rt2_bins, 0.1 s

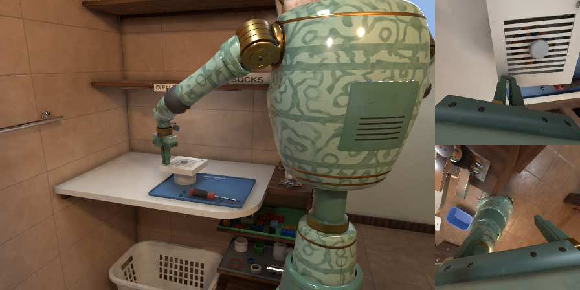R 239 -169 201, 0 0 -100, 21 -98 0, 110. L 489 481 106, 1 -1 -100, -79 -61 0, 8. Base. Camera -780 511 514, 95 -19 -26, -20 -98 0

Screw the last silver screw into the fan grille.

0 128 128 128 128 128 128 0 128 128 128 129 128 82 241 128 128 128
